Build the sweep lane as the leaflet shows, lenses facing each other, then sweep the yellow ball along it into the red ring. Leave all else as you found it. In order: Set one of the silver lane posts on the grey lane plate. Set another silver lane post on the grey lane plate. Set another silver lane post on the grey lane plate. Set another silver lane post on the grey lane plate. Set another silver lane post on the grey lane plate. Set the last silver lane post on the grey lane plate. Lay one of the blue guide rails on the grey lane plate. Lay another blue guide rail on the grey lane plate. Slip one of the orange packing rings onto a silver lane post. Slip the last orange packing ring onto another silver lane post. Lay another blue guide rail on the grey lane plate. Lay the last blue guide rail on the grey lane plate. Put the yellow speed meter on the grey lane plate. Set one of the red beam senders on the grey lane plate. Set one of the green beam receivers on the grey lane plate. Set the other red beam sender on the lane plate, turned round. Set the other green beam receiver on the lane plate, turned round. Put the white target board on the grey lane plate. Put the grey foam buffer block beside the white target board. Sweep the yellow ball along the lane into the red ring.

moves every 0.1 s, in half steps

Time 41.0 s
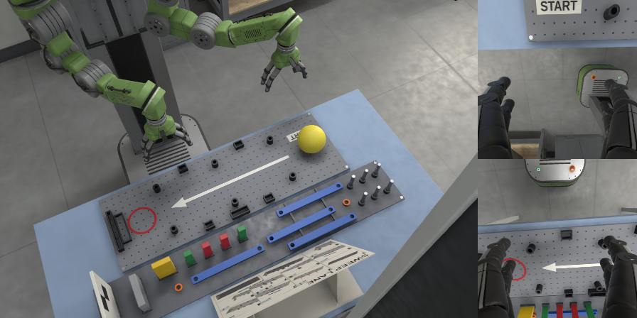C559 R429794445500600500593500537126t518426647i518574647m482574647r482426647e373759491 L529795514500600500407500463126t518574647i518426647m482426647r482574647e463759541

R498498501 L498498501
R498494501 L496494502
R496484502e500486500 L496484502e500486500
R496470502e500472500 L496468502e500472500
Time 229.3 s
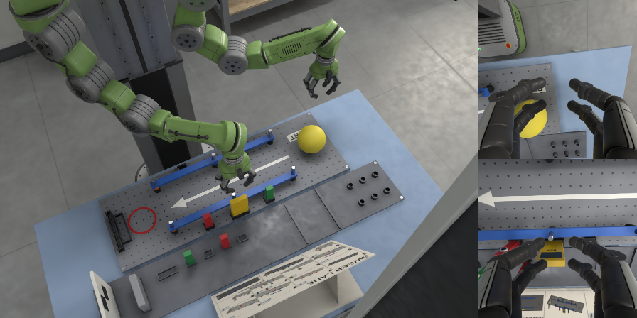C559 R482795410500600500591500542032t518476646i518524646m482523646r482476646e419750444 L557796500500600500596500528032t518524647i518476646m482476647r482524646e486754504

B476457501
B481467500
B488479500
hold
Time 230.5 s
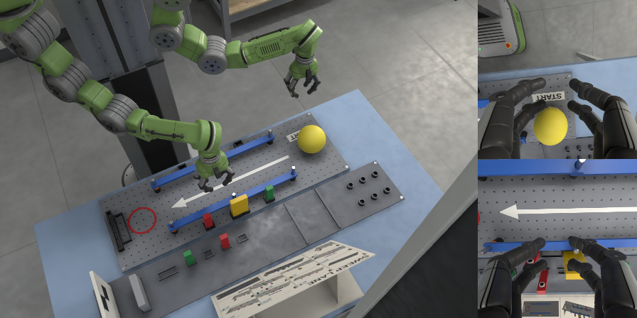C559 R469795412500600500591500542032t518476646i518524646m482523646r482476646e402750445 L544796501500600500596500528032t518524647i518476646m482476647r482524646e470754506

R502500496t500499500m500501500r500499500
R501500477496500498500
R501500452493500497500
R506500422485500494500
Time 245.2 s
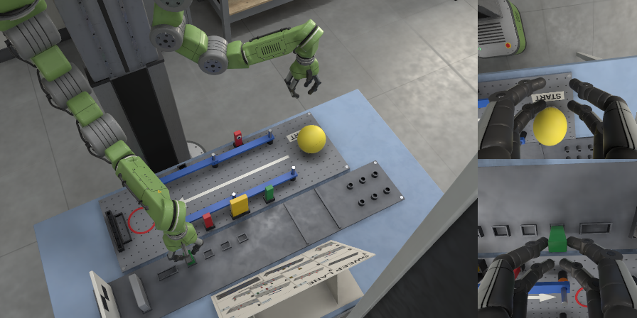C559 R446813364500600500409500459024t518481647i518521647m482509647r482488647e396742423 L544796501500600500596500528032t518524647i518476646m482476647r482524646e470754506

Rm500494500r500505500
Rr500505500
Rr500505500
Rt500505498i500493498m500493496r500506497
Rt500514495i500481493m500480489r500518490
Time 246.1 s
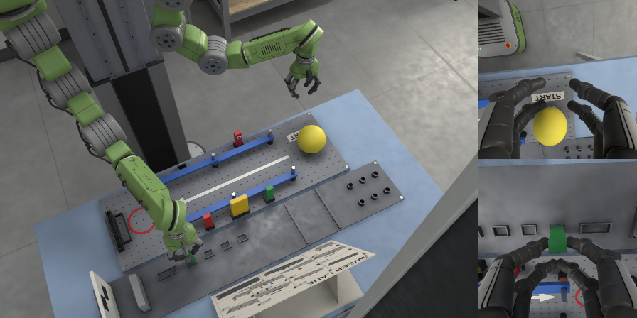C559 R446813364500600500409500459019t518483646i518518646m482504646r482494646e396742423 L544796501500600500596500528032t518524647i518476646m482476647r482524646e470754506

Rt500521490i500470485
hold
hold
R497480501
R498462504500502500500
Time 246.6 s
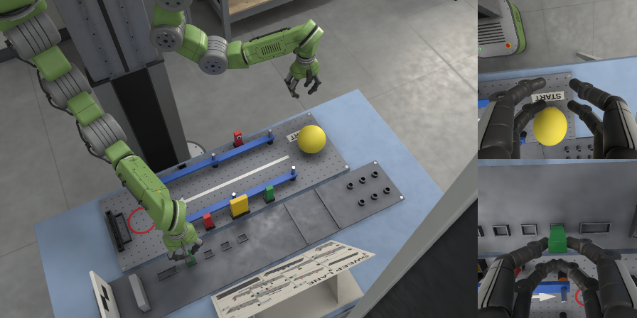C559 R446811364500600500409500459018t518484646i518518646m482504646r482494646e396742423 L544796501500600500596500528032t518524647i518476646m482476647r482524646e470754506

R501452522500516500500
R505454544500534500500
R509460563500552500500
R511468575500564500500
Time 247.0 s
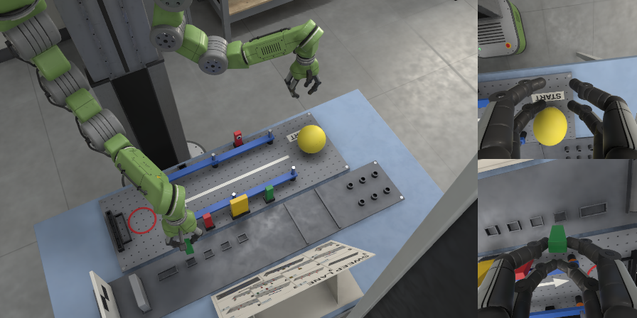C559 R447803370500600500403500475018t518484646i518518646m482504646r482494646e394744429 L544796501500600500596500528032t518524647i518476646m482476647r482524646e470754506

R511476575502572501500
R508482567502574501500
R506486562503574499500
R502488560503572499500
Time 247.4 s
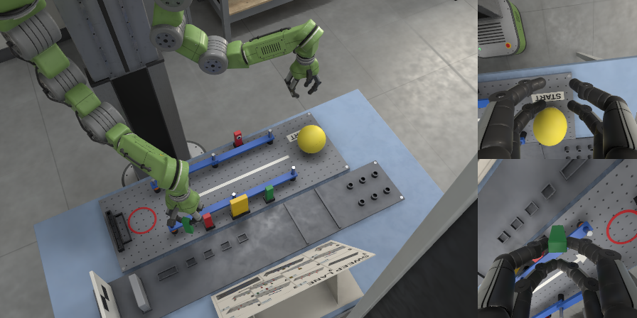C559 R449798386501600499406501534018t518484646i518518646m482504646r482494646e392748438 L544796501500600500596500528032t518524647i518476646m482476647r482524646e470754506

R501488557502572501500
R499488556502572501500
R497490556502574501500
R496490555502572501500
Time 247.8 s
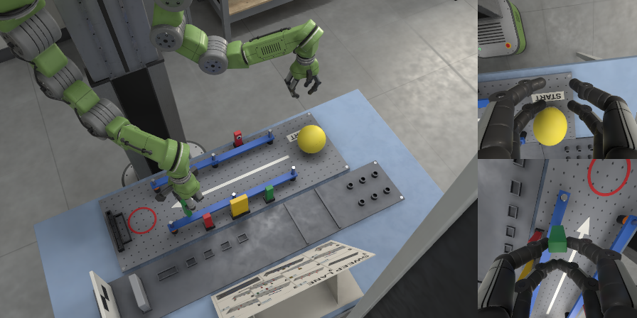C559 R449795398501600500437501578018t518484646i518518646m482504646r482494646e389751444 L544796501500600500596500528032t518524647i518476646m482476647r482524646e470754506

R495490552502572501500
R493490551502572501500
R490490552502572501500
R487490553502572501500e482504525
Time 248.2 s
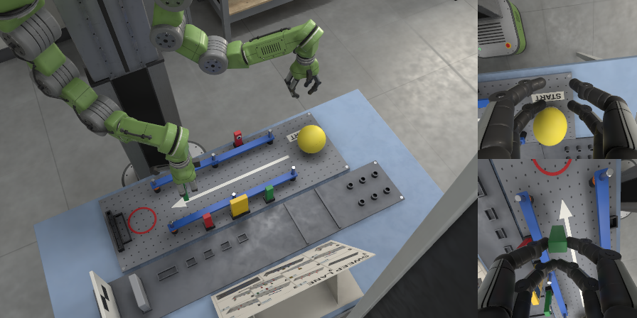C559 R448793409500600500485500599018t518484646i518518646m482504646r482494646e386754449 L544796501500600500596500528032t518524647i518476646m482476647r482524646e470754506

R487492555502572501500
R484494556500572500500
R481496557500572500500
R479498558502572501500
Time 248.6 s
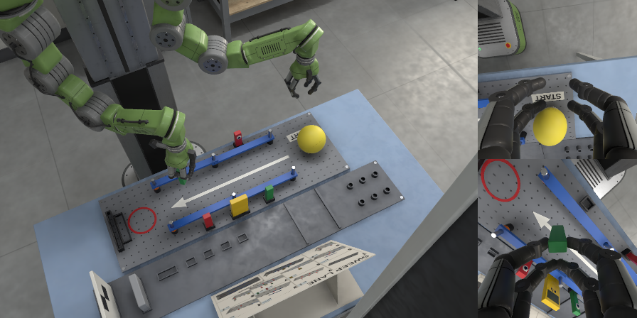C559 R445792421500600499538501592018t518484646i518518646m482504646r482494646e381757455 L544796501500600500596500528032t518524647i518476646m482476647r482524646e470754506

R477504562502572501500
R474512565502572501500
R474528565502568501500
R474544559503562499500
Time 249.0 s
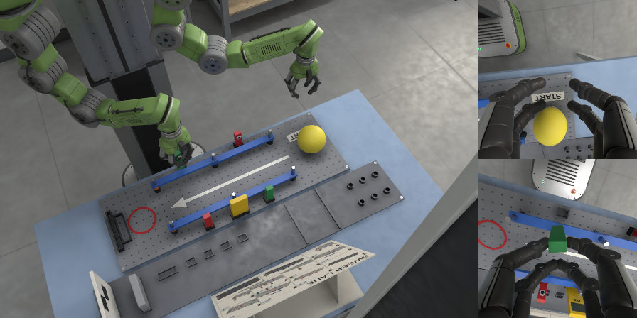C559 R440795435500600500580500560018t518484646i518518646m482504646r482494646e373760461 L544796501500600500596500528032t518524647i518476646m482476647r482524646e470754506

R483552538501544498500
R490552518500524500500
R498532505502510501500
hold
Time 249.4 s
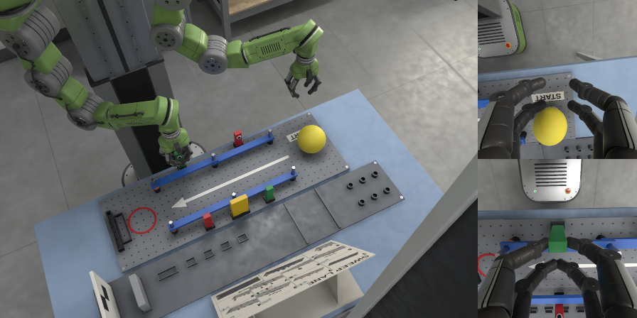C559 R438805440500600500591500541018t518484646i518518646m482504646r482494646e369767464 L544796501500600500596500528032t518524647i518476646m482476647r482524646e470754506

Re489472504
hold
R496500500
R496504500500498500500
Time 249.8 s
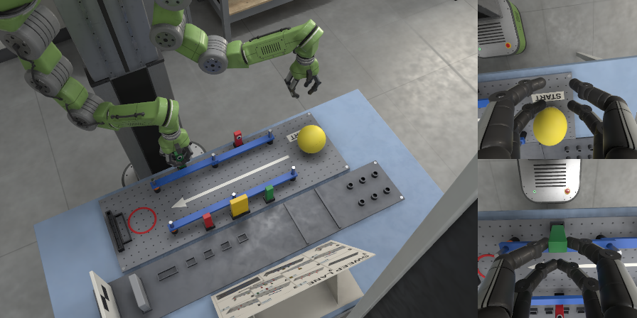C559 R438805440500600500591500541018t518484646i518518646m482504646r482494646e369767463 L544796501500600500596500528032t518524647i518476646m482476647r482524646e470754506

R496508498
R498508499
R498506499
R497504501
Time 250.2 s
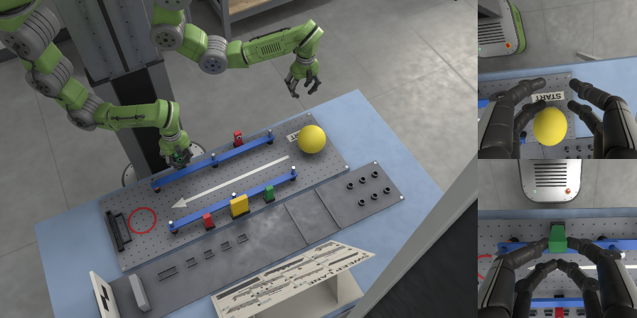C559 R438807440500600500591500542018t518484646i518518646m482504646r482494646e368767464 L544796501500600500596500528032t518524647i518476646m482476647r482524646e470754506

R497506501
R497508501
R497508501
R497510501
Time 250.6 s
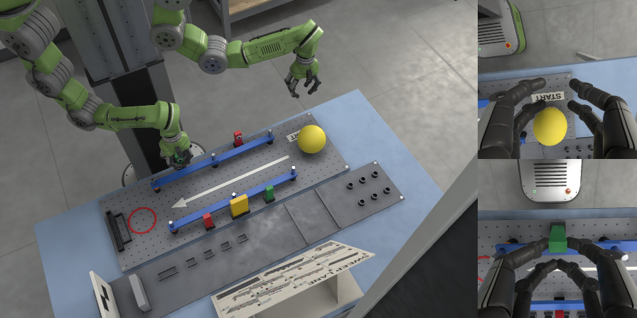C559 R438808440500600500591500542018t518484646i518518646m482504646r482494646e368768464 L544796501500600500596500528032t518524647i518476646m482476647r482524646e470754506

R497510501
R497510501
R497510501
R497508501
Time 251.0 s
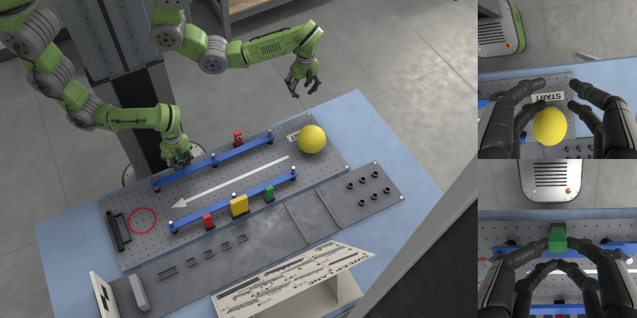C559 R438811440500600500591500542018t518484646i518518646m482504646r482494646e367768464 L544796501500600500596500528032t518524647i518476646m482476647r482524646e470754506

R497504501
hold
hold
hold
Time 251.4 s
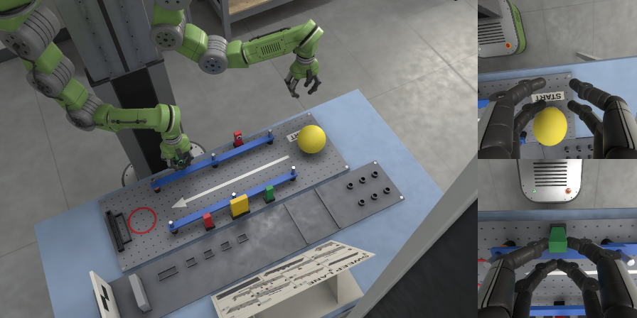C559 R438812440500600500591500542018t518484646i518518646m482504646r482494646e367768464 L544796501500600500596500528032t518524647i518476646m482476647r482524646e470754506

Rt500513495i500481493m500480489r500520490
Rt500502499i500496499m500496498r500504498
Rt500499500i500501500m500501500r500499500
Rt500499500i500501500m500501500r500499500
Rt500498500i500501500m500501500r500499500
Rt500498500i500502500m500502500r500498500
Rt500492500i500507500m500510500r500490500
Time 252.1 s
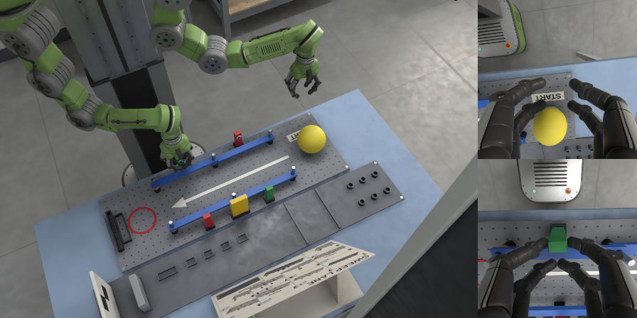C559 R438812440500600500591500542025t518480646i518521646m482507647r482491647e367768464 L544796501500600500596500528032t518524647i518476646m482476647r482524646e470754506

Rt500492500i500508500m500516499r500485499
Rt500495501m500515500r500487500
Rt500500501i500502500
Rt500502500i500499500
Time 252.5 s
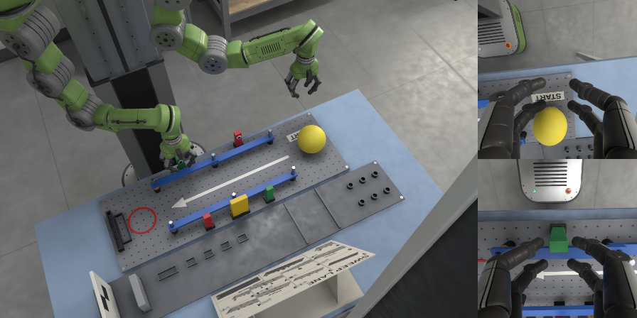C559 R438812440500600500591500542038t518475647i518528646m482523647r482477646e367768464 L544796501500600500596500528032t518524647i518476646m482476647r482524646e470754506

Rt500502500i500497500
Ri500496500
hold
hold
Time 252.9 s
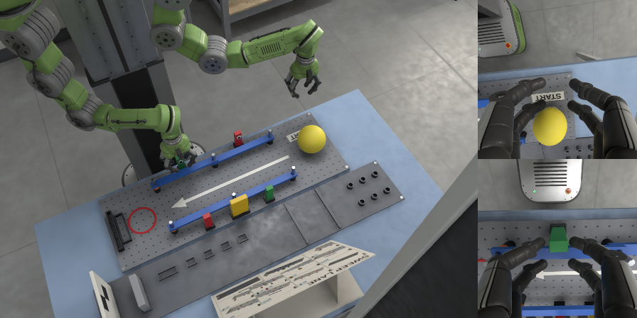C559 R438812440500600500591500542032t518476647i518524646m482524647r482477646e367768464 L544796501500600500596500528032t518524647i518476646m482476647r482524646e470754506

R497476501
R496452498t500503500i500498501m500497500r500503500
R491446485t500504500i500496501m500496500r500504500
R481452468t500501500i500499500m500499500r500501500
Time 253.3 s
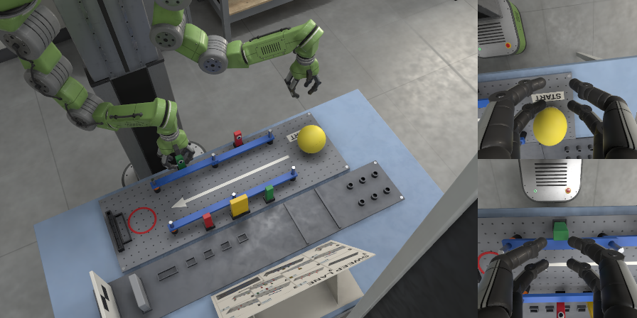C559 R437804438500600500591500542028t518479647i518523647m482522647r482479647e368767463 L544796501500600500596500528032t518524647i518476646m482476647r482524646e470754506

R466456439t500506499i500492498m500492498r500508498
R454462415t500501500i500498500m500499500r500501500
R447468401t500504498i500494498m500494498r500505498
R445472395t500499501i500501501m500502501r500498501
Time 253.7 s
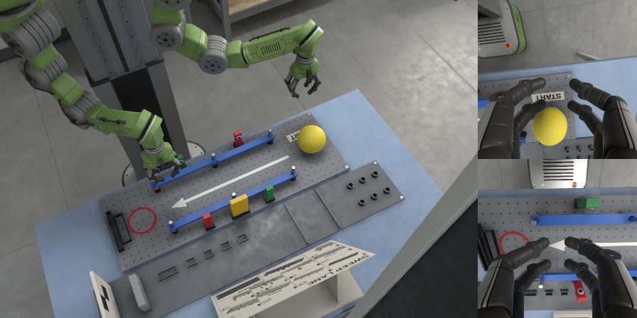C559 R428795419501600501591499542019t518482646i518517646m482517646r482483645e369761461 L544796501500600500596500528032t518524647i518476646m482476647r482524646e470754506

R446476393t500499501
R445478395497500501500t500498501m500503501
R444476394
R444476393
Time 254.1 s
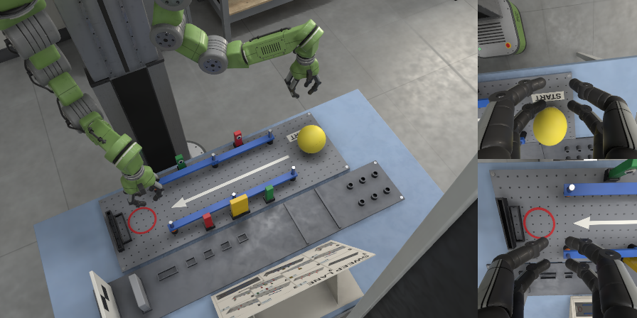C559 R417790396501600501591499542022t518480647i518519647m482519647r482481647e371756453 L544796501500600500596500528032t518524647i518476646m482476647r482524646e470754506

R444478393
R444478393
R444476393
R444476393
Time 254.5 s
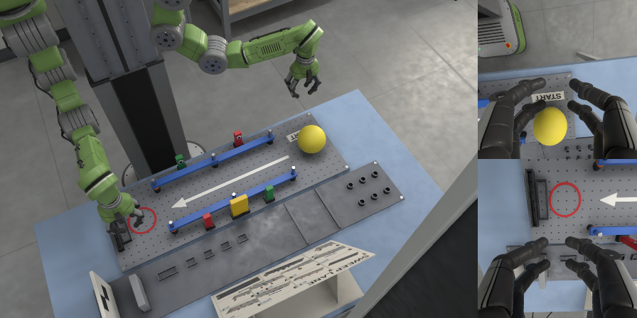C559 R405785373500600501591499542023t518480647i518519647m482520647r482481647e373750439 L544796501500600500596500528032t518524647i518476646m482476647r482524646e470754506

R444476393
R444478393
R444480393
R445484395
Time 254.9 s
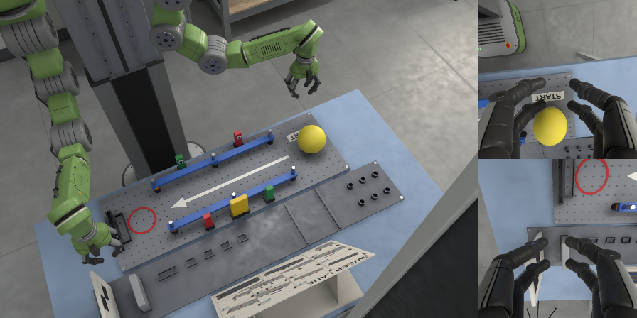C559 R395782353500600501591499542023t518480647i518519647m482520647r482481647e373743422 L544796501500600500596500528032t518524647i518476646m482476647r482524646e470754506

R450494404
R459508419
R474520449
R488528477
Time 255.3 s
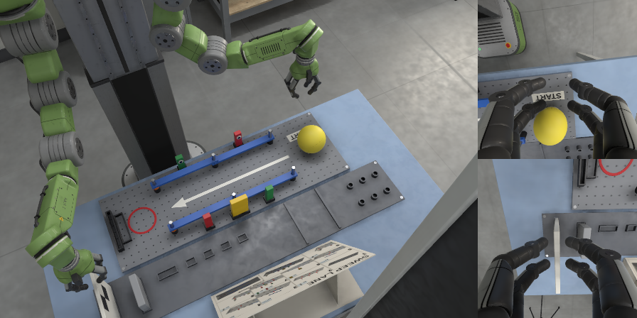C559 R387784335500600502591499542023t518480647i518519647m482520647r482481647e372738408 L544796501500600500596500528032t518524647i518476646m482476647r482524646e470754506

R497520497
hold
R501500503498502499500
hold
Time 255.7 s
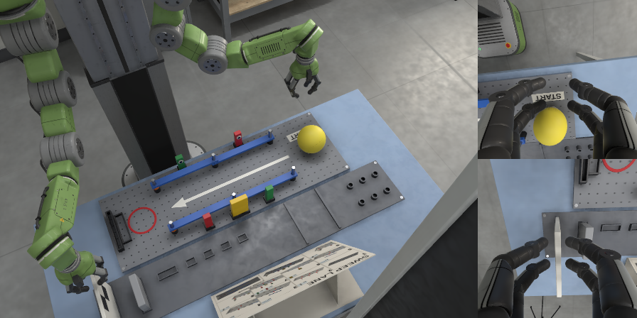C559 R387786335500600500591500542023t518480647i518519647m482520647r482481647e371740409 L544796501500600500596500528032t518524647i518476646m482476647r482524646e470754506

hold
R499514502e501516498 Le503510499
R499530502
R499540502
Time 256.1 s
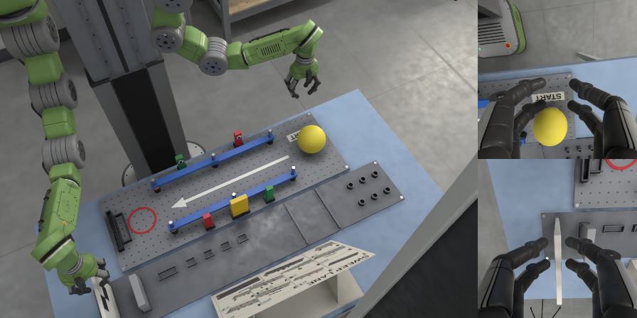C559 R387790335500600500591499541023t518480647i518519647m482520647r482481647e371742409 L544796501500600500596500528032t518524647i518476646m482476647r482524646e470755506

R499538502
R498540504
R499532502
R499518502
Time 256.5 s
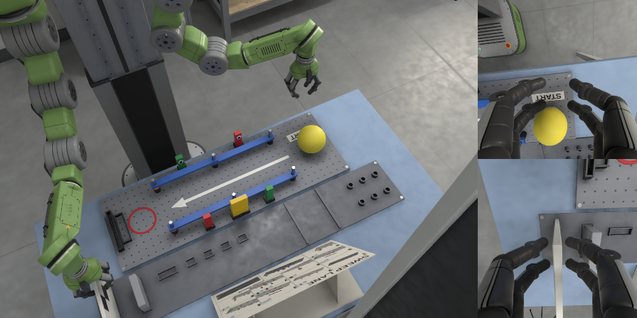C559 R387798335500600501591499541023t518480647i518519647m482520647r482481647e371745409 L544796501500600500596500528032t518524647i518476646m482476647r482524646e470755506

hold
hold
Rt500503500i500497500m500497500r500503500
Rt500505500i500494500m500495500r500505500
Rt500505500m500495500
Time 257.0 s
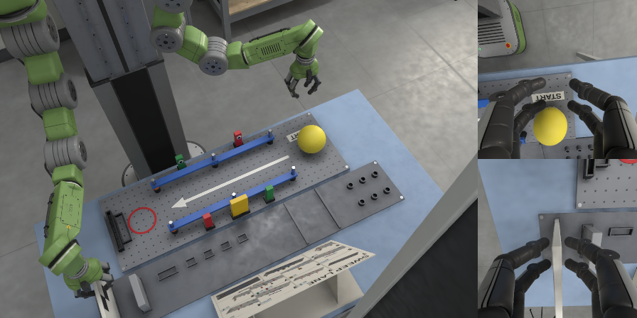C559 R387798335500600500591499541018t518483647i518517647m482517647r482483647e371745410 L544796501500600500596500528032t518524647i518476646m482476647r482524646e470755506

Rt500505500i500494500m500495500r500505500
Rt500505500i500494500m500495500r500505500
Rt500505500i500494500m500495500r500505500
Rt500501500i500499500m500495500r500505500
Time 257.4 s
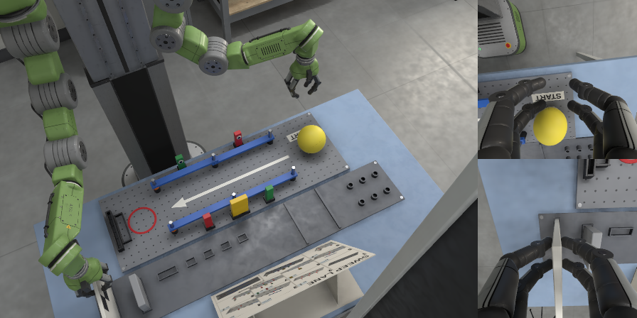C559 R387798335500600500591499541008t518488647i518512647m482512647r482488647e371745410 L544796501500600500596500528032t518524647i518476646m482476647r482524646e470755506

Rt500505497i500492496m500493497r500507497
Rt500515492i500477488m500479489r500521489
Rt500524487i500465479m500467480r500533480
Rt500526485i500463475m500464476r500536476
Rm500465477r500535477
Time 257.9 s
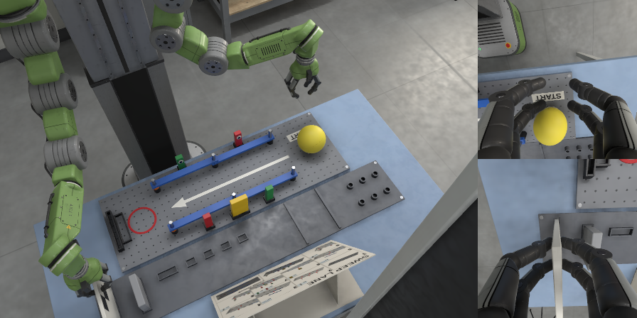C559 R387798335500600500591499541003t518490646i518509646m482510646r482490646e371745410 L544796501500600500596500528032t518524647i518476646m482476647r482524646e470755506

Ri500464476
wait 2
R497472501
R497444501
R497422501
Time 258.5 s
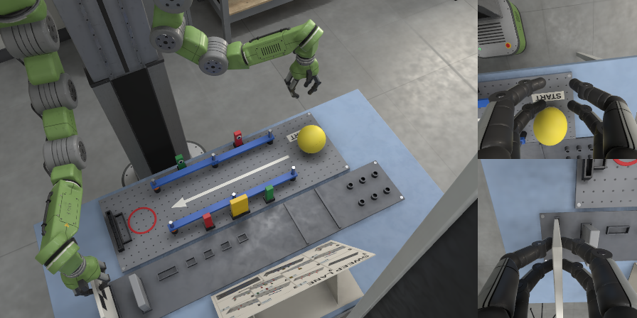C559 R387793335500600500591500541003t518490646i518509646m482510646r482490646e371744409 L544796501500600500596500528032t518524647i518476646m482476647r482524646e470755506

R498414504500498500500
R499410502
R499410502
R499422502
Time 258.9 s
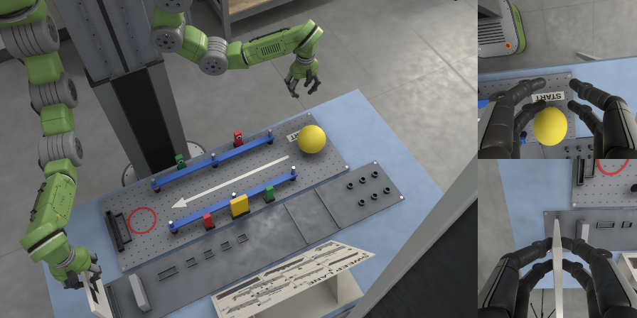C559 R387775335501600500591500542003t518490646i518509646m482510646r482490646e372736407 L544796501500600500596500528032t518524647i518476646m482476647r482524646e470755506

R499436502
R499462502
hold
hold
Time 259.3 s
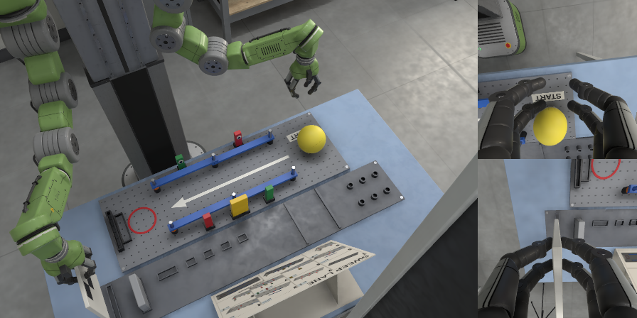C559 R387766335500600500591500542003t518490646i518509646m482510646r482490646e372730406 L544796501500600500596500528032t518524647i518476646m482476647r482524646e470755506

hold
B501502500
B502508500
B504517500
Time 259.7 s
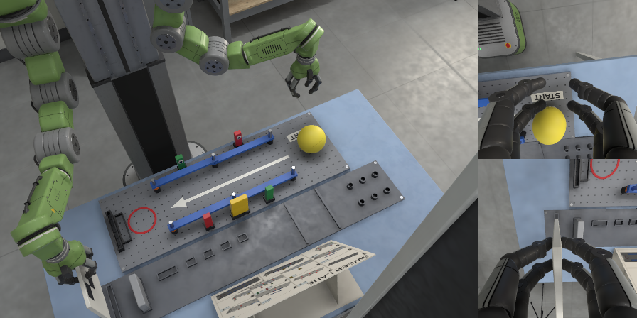C559 R388767335501600500591499542003t518490646i518509646m482510646r482490646e373730406 L545796501500600500596500528032t518524647i518476646m482476647r482524646e472755506

B507527500
B510536500
B511544500
B513550500
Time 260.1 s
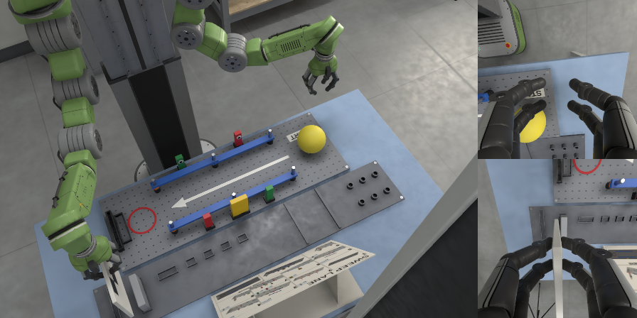C559 R403766337501600500591499542003t518490646i518509646m482510646r482490646e388730408 L560796504500600500596500528032t518524647i518476646m482476647r482524646e487755509

B514554500
B515558500
B516561500
B516561500
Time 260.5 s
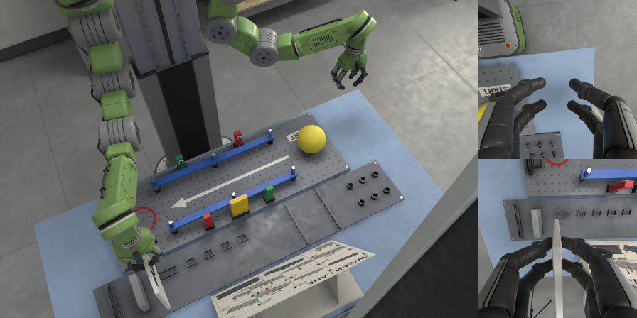C559 R431766342501600500591499542003t518490646i518509646m482510646r482490646e413730413 L588796509500600500596500528032t518524647i518476646m482476647r482524646e511755513

B516560500
B515558500
B514555500
B513550500
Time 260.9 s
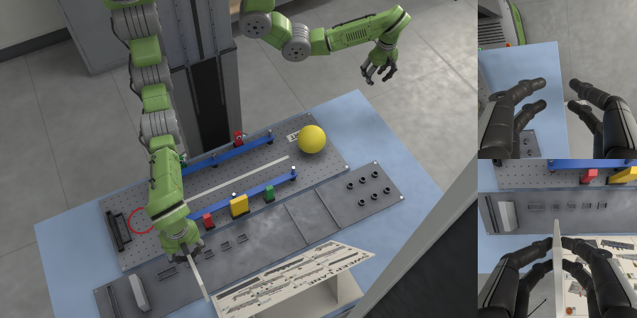C559 R457766347500600500591500542003t518490646i518509646m482510646r482490646e438730417 L614797513500600500596500528032t518524647i518476646m482476647r482524646e537755517

B512544500
B509535500
B507527500
B505518500
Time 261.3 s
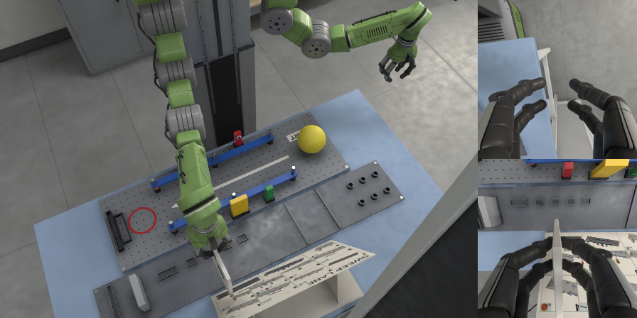C559 R472766349500600500591500542003t518490646i518509646m482510646r482490646e455730420 L628797516500600500596500528032t518524647i518476646m482476647r482524646e553755520

B502509500
hold
hold
hold
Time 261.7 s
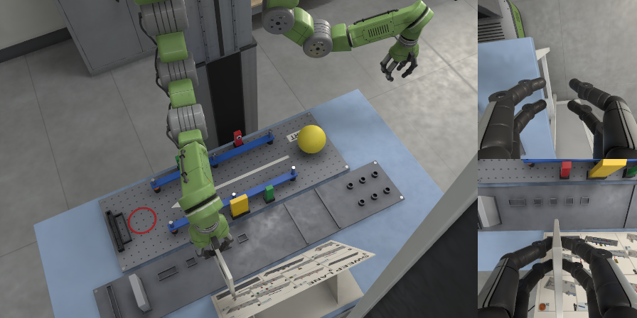C559 R472766349501600500591499542003t518490646i518509646m482510646r482490646e457730420 L629796516500600500596500528032t518524647i518476646m482476647r482524646e555755521

hold
hold
hold
hold
